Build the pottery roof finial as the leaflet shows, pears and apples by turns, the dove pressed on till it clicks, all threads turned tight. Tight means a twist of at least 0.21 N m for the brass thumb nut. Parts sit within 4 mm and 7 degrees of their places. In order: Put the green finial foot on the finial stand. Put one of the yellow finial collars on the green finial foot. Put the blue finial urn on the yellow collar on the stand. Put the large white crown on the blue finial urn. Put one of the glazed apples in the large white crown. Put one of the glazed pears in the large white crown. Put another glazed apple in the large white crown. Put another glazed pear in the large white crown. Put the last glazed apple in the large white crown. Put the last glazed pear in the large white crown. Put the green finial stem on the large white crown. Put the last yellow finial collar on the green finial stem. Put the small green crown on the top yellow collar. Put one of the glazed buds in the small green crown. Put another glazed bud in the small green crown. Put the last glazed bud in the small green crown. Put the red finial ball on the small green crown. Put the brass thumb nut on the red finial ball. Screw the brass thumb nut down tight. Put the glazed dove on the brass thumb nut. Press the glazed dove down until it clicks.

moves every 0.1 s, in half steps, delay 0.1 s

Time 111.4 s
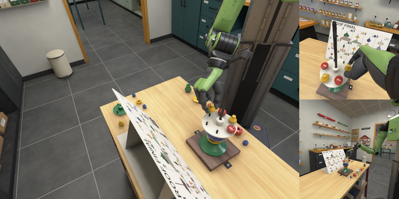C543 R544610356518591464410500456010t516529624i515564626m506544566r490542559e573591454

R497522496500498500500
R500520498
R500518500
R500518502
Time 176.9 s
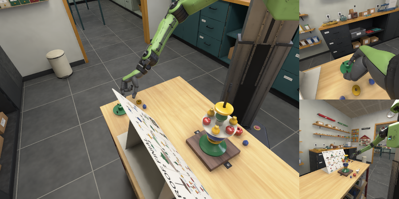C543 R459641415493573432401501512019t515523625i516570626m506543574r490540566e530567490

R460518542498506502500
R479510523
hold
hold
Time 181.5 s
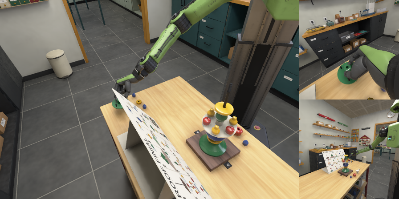C543 R452637407474572436407499537010t515529624i517564625m507544564r490542557e533577479

R576434469m500501499r500501499
R582440466
R584444466
R586444464500498502500
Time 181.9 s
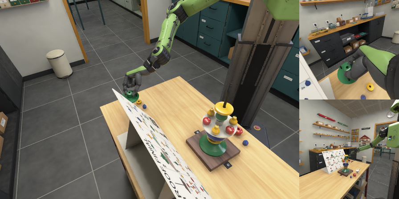C543 R468623400472572436407498538010t515529624i517564625m507545563r490543556e529567487

R584444466500496502500
R584444464
R581446462498494500500
R581444458498492500500
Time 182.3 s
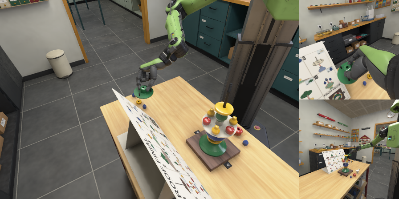C543 R486611393473572436407497536010t515529624i517564625m507545563r490543555e527565487

R579442456500492500500
R576440455500490500500
R574438453500488500500
R572438453500488498500
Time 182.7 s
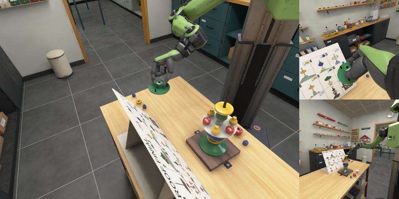C543 R502598384477572434405497530010t515529624i517564625m507545563r490543555e531574482

R570436454498486498500t503522493
R568434454498484498500
R568432454500482498500
R568434452500480498500
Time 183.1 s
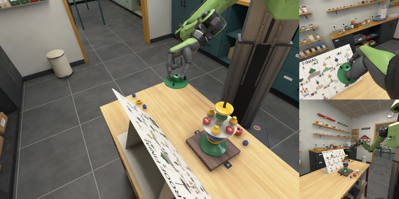C543 R517584374485571432402498519010t516529624i517564625m507545563r490543555e538586468

R568434450498478498500
R568436450498476498500
R567440448498472498500
R569448444498470498500
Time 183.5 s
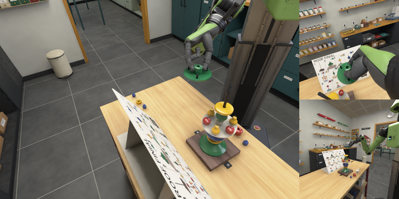C543 R532570363498571430400500503010t516529624i517564625m507545563r490543555e547594446

R570462437498468498500
R570478436500468498500
R553496448502474500500
R532510469502482502500
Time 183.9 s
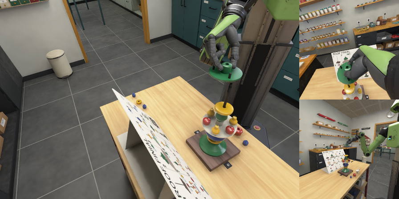C543 R547563350515571431402501480010t516529624i517564625m507545563r490543555e560595425

R514512488502490502500
hold
hold
hold
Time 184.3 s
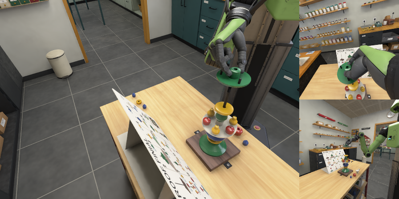C543 R550565348518572433404500474010t516529624i517564625m507545563r490543555e566596422

R502504498502498500500
R502512498
R502516500502498500500
R500516500
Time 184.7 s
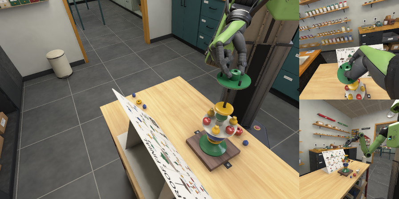C543 R550567347519573434404501473010t516529624i517564625m507545563r490543555e566597422

R500514500
R500514500
hold
hold
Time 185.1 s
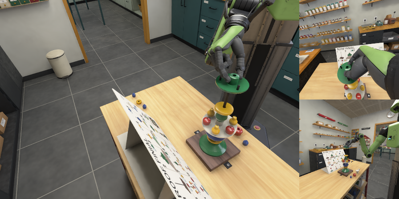C543 R550570347519573434404501473010t516529624i517564625m507545563r490543555e567598425

R502500502
hold
R500504500
R500520500
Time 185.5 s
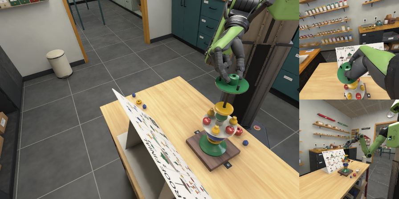C543 R550571347519573434404501473010t516530624i517564625m507545563r490543555e567599426

R502540500500498500500
R500560502
R500574502500496500500
R502568500
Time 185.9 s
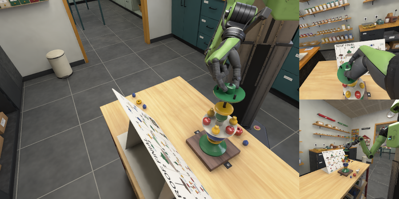C543 R550581347520573435404501471010t516530624i517564625m507545563r490543555e569602432

R502552500
R500536502500498500500
R500524502
R502512500
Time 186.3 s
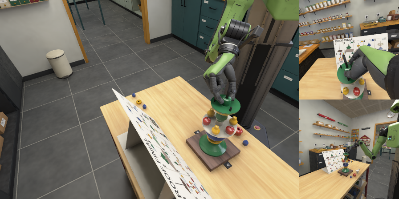C543 R550591347521573435405501470010t516530624i517564625m507545563r490543555e572605442

hold
hold
Rt502516495i501484495
Rt501506499i500495499
Rt500499500i500501500
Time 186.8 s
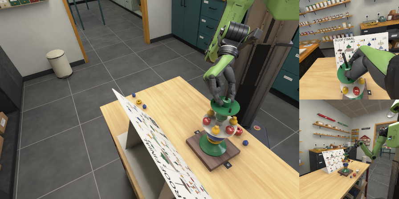C543 R550592347521573435405501469010t516530624i516565626m507545563r490543555e572606443

Rt500498500i501502500
Rt500497500i501503500
Rt500496500i501503500
R500500500t499495500i499505500m500499505r500498504
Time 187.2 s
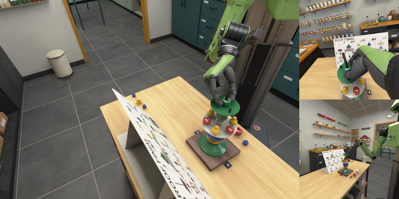C543 R550592347521573435405501469014t516527625i517568626m507545563r490543555e572606443

Rt499495500i499503500m500498507r500499505
Rt498495500m500498508r500500507
Ri499500500m500500506r500499506
Rt497497500m500501504r500499505
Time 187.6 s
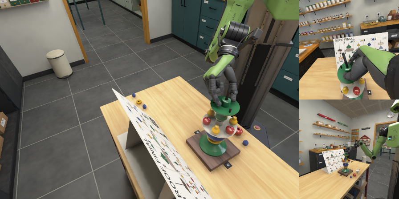C543 R550592347521573435405501469019t516523624i516572626m507542570r490542562e572606443

Rm500501503
Rr500499502
hold
R500496500
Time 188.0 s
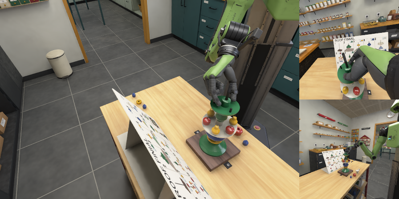C543 R550592347521573435405501469021t515522624i515572626m507543574r490540566e572606442

R500476502
R499456504498502500500
R489462524496506503500t501501500
R479484548495510505500
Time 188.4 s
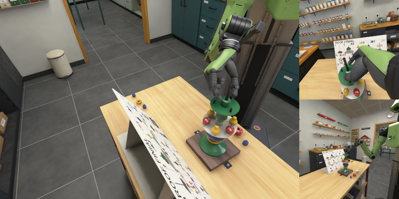C543 R550586348520573434404500471022t514521624i515572626m507543574r490540566e571605440

R467516567497512507500
R456538577499512508500
R448552576503512508500
R443558571505510505500
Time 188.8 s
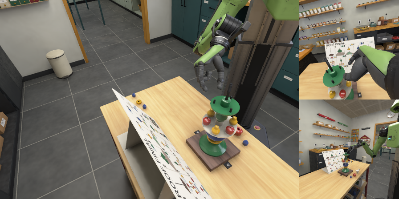C543 R541590363510572432402494480021t515522625i515572626m507543574r490540566e560602457

R440562563505508505500
R436562560507506503500
R433562556506504501500
R429562553508502499500
